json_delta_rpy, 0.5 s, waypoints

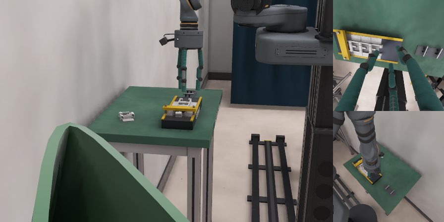R 389 61 80, 0 12 -99, 76 -65 -8, 60. Camera 174 1561 490, 18 -93 -31, -98 -19 -1

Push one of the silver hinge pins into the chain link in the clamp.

{"arm": {"position": {"x": -6.8, "y": -122.9, "z": -18.6}, "rotation": {"roll": -7.1, "pitch": -0.1, "yaw": -19.2}}}
